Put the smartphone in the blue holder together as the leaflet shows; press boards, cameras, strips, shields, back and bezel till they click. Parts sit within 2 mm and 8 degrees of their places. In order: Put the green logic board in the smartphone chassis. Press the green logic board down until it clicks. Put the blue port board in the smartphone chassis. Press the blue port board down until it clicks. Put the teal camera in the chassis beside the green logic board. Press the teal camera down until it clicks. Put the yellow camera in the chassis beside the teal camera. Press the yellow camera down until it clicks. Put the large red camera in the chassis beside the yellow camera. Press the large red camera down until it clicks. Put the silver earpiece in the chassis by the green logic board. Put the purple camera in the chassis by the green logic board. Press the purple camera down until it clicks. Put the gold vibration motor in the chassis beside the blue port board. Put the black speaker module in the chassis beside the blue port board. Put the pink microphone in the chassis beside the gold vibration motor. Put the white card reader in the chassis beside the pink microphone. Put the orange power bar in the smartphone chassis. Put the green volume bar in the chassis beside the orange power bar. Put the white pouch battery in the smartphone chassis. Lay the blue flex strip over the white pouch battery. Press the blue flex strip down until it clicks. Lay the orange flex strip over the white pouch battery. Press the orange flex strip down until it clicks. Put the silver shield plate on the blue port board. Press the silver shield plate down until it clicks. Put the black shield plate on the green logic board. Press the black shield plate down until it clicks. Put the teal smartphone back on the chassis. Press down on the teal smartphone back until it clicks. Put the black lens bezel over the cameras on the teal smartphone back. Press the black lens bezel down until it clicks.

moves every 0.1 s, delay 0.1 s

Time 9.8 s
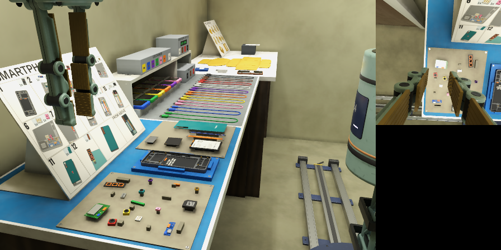C520 R456539381500600500534500594040e538376416

R500527500e498524499
R500524500e499522500
R500520500e500520500
R500518500e501519500
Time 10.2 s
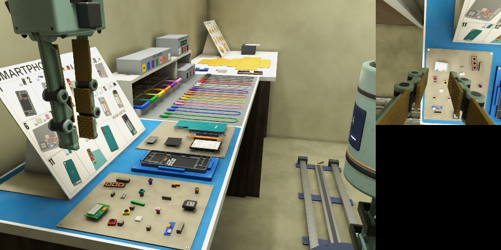C520 R456550381500600500534500594040e537386416

R499520500e501520500
R500521500e501521500
R500522500e500522500
R500520500e501520500
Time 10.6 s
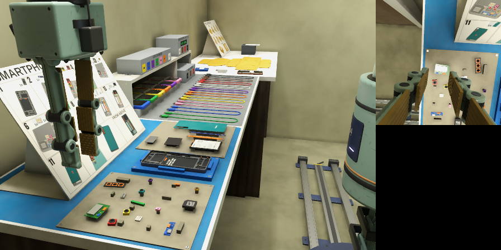C520 R455559381500600500534500594040e537395416

R500520500e501520500
R500520500e501520500
R500521500e501521500
R500518500e502520501
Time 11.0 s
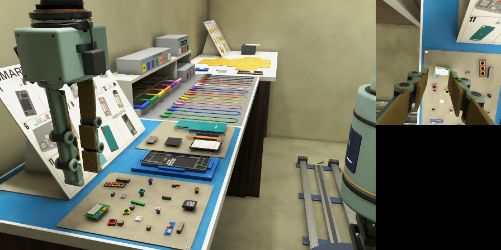C520 R455567381500600500534500594040e537404416

R500513500e503515501
hold
hold
hold
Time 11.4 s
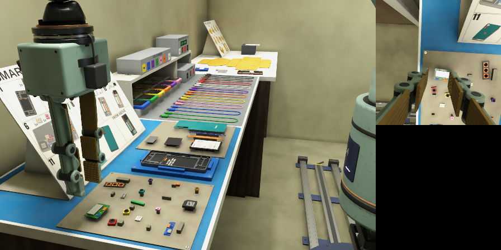C520 R455571381500600500534500594040e538410416

hold
hold
R502503502
R504507504
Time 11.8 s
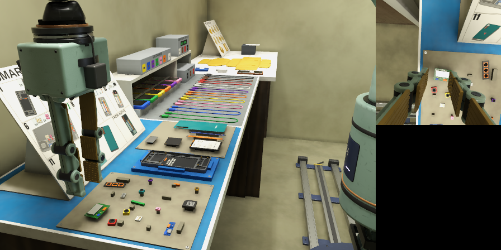C520 R455571381500600500534500594040e538410416

R505514505
R505519504
R504522503
R502521502
